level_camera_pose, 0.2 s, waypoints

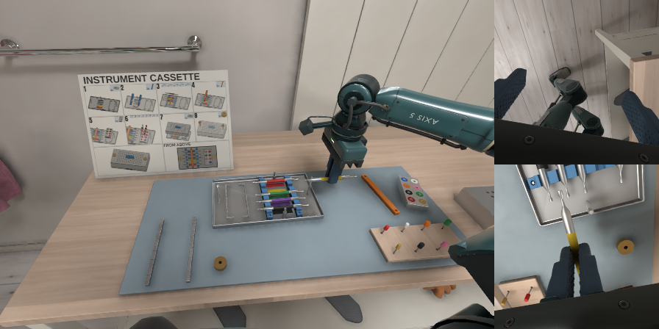R 207 386 409, 0 100 0, -9 0 100, 8. L -487 327 8, -1 100 0, 30 0 95, 110. Base. Camera 1309, 0 65 76, 100 0 0
R552596352500600500491500600008 L378582252499600500530500595110 B500500500

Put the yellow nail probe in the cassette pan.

R536595357500600500490500599000
